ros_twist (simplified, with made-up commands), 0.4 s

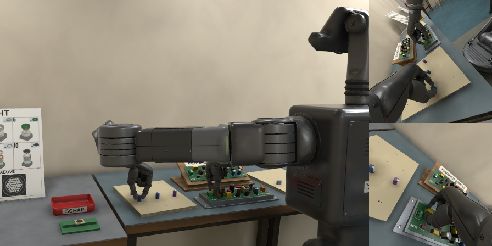R 470 130 837, 3 -1 -100, 100 -5 3, 9, tips 15 30 124, 16 63 125, 7 45 66, -10 41 58, -22 41 52. L 487 377 834, 0 0 -100, -11 99 0, 1, tips 15 -35 124, 17 -57 126, 6 -44 71, -10 -40 64, -21 -39 57. Camera -658 727 1301, 90 -38 -19, -38 -92 6

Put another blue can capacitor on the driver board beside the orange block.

right_twist: {linear: {x: 0.000, y: 0.000, z: 0.017}, angular: {x: 0.00, y: 0.00, z: 0.00}}
right_gripper: {position: 0.008}
right_thumb: {thumb_x: 0.000, thumb_y: 0.000, thumb_z: 0.000}
right_index: {index_x: 0.000, index_y: 0.000, index_z: 0.000}
right_middle: {middle_x: -0.002, middle_y: -0.002, middle_z: 0.009}
right_ring: {ring_x: 0.000, ring_y: -0.005, ring_z: 0.004}
right_little: {little_x: 0.003, little_y: -0.004, little_z: 0.011}
left_twist: {linear: {x: 0.000, y: 0.000, z: 0.011}, angular: {x: 0.00, y: 0.00, z: 0.00}}
left_gripper: {position: 0.000}
left_thumb: {thumb_x: -0.002, thumb_y: 0.021, thumb_z: 0.010}
left_index: {index_x: -0.004, index_y: -0.021, index_z: 0.009}
left_middle: {middle_x: 0.000, middle_y: 0.000, middle_z: -0.009}
left_ring: {ring_x: 0.000, ring_y: 0.000, ring_z: -0.010}
left_little: {little_x: 0.000, little_y: -0.001, little_z: -0.007}
